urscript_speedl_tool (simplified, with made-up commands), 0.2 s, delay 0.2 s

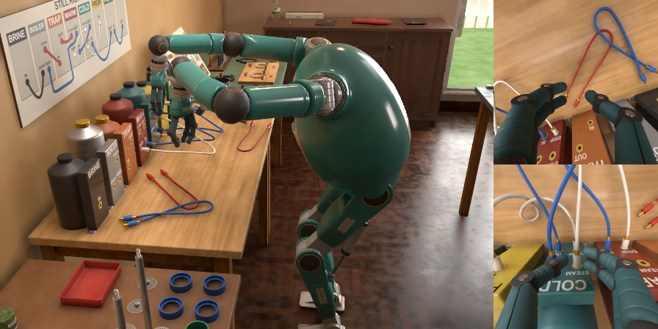R -336 653 1760, -8 100 0, -12 -1 -99, 21, tips 0 -19 145, 12 19 146, -12 19 146. L -219 650 1455, -7 100 -1, -53 -5 -85, 27, tips 0 23 145, 12 -21 147, -12 -21 146. Base. Camera 821, -1 45 89, 100 2 0

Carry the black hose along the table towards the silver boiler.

right: speedl(in_tool([0.146, -0.222, 0.019, 0.03, 0.06, 0.58]), a=5)
right: rq_move(206)
right: set_thumb([0.000, 0.000, 0.000])
right: set_index([0.000, 0.000, 0.000])
right: set_middle([0.000, 0.000, 0.000])
left: speedl(in_tool([0.000, 0.000, 0.000, 0.00, 0.00, 0.00]), a=5)
left: rq_move(202)
left: set_thumb([0.000, 0.000, 0.000])
left: set_index([0.000, 0.000, 0.000])
left: set_middle([0.000, 0.000, 0.000])
set_base([0.000, 0.000, 0.00])
